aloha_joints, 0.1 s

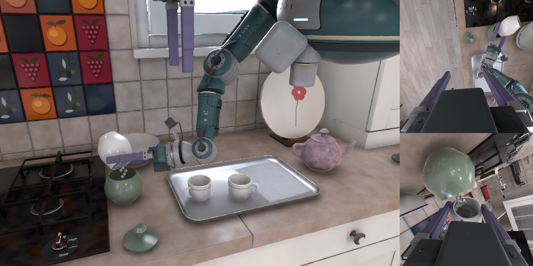R joints 46 10 -125 47 -15 -78 -4, 467 -227 115, 89 -41 -18, 44 75 49, 73. L joints 90 -3 -64 71 80 -114 71, 349 -19 388, 0 0 -100, 0 -100 0, 80. Torso joints 820. Camera 481 477 449, -30 -88 -36, -95 32 0
[1.564, -0.044, -1.119, 1.232, 1.404, -1.993, 1.240, 1.00, 0.811, 0.176, -2.178, 0.817, -0.255, -1.364, -0.068, 0.91, 0.820]

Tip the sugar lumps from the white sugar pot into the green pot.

[1.564, -0.044, -1.119, 1.231, 1.404, -1.993, 1.239, 1.00, 0.783, 0.133, -2.202, 0.736, -0.242, -1.354, -0.173, 0.79, 0.820]
